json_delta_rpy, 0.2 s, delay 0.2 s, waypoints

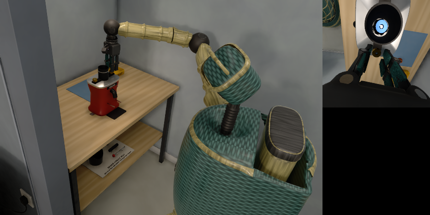R 761 -452 249, 0 0 -100, 93 -37 0, 31. Base. Camera 58 810 991, 24 -79 -57, -93 -35 10

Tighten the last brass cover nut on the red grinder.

{"arm": {"position": {"x": 0.0, "y": 0.0, "z": -2.0}, "rotation": {"roll": 0.0, "pitch": 0.2, "yaw": 48.1}, "grip": 0.27}, "base": {"forward": 0.0, "left": 0.0, "turn_left": -0.1}}
